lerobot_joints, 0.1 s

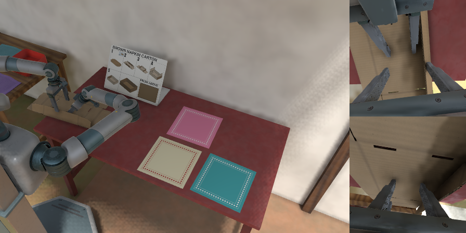R joints 92 26 -101 102 -76 40 -21, 579 86 819, 0 66 -75, -100 -1 0, 64. L joints 106 33 -104 108 102 -81 -17, 565 136 861, 0 -1 -100, -100 -1 0, 100. Torso joints 547. Base. Camera -519 -985 2158, 67 23 -70, 34 -94 2
{"right_j1.pos": 92.2, "right_j2.pos": 25.6, "right_j3.pos": -101.1, "right_j4.pos": 102.2, "right_j5.pos": -76.2, "right_j6.pos": 40.3, "right_j7.pos": -21.4, "right_grip.pos": 50, "left_j1.pos": 106.4, "left_j2.pos": 33.2, "left_j3.pos": -104.3, "left_j4.pos": 108.0, "left_j5.pos": 101.8, "left_j6.pos": -80.7, "left_j7.pos": -17.4, "left_grip.pos": 78, "t1.pos": 547.0, "forward.pos": 0.0, "left.pos": 0.0, "turn_left.pos": 0.0}

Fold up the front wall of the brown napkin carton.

{"right_j1.pos": 91.6, "right_j2.pos": 24.8, "right_j3.pos": -102.2, "right_j4.pos": 101.8, "right_j5.pos": -77.3, "right_j6.pos": 40.2, "right_j7.pos": -21.1, "right_grip.pos": 50, "left_j1.pos": 106.8, "left_j2.pos": 33.9, "left_j3.pos": -104.1, "left_j4.pos": 110.2, "left_j5.pos": 101.5, "left_j6.pos": -80.4, "left_j7.pos": -15.6, "left_grip.pos": 78, "t1.pos": 545.9, "forward.pos": 0.2, "left.pos": 0.1, "turn_left.pos": 0.0}
